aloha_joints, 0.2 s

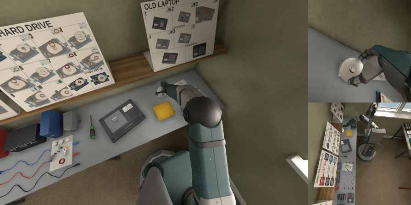R joints -75 54 86 -3 5, 218 671 80, -2 12 -99, 32 94 11, 74, tips 15 2 125, 21 92 125, 4 92 125. Torso joints 629. Base. Head 68 62. Camera -36 233 801, 18 43 -88, 93 -38 0
[-1.313, 0.941, 1.503, -0.059, 0.085, 0.78, 0.015, 0.002, 0.125, 0.021, 0.092, 0.125, 0.004, 0.092, 0.125, 0.629, 0.000, 0.000, 0.000, 1.185, 1.083]

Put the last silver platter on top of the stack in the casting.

[-1.314, 0.943, 1.506, -0.068, 0.085, 0.77, 0.015, 0.002, 0.125, 0.021, 0.092, 0.125, 0.004, 0.092, 0.125, 0.629, 0.000, 0.000, 0.000, 1.184, 1.082]
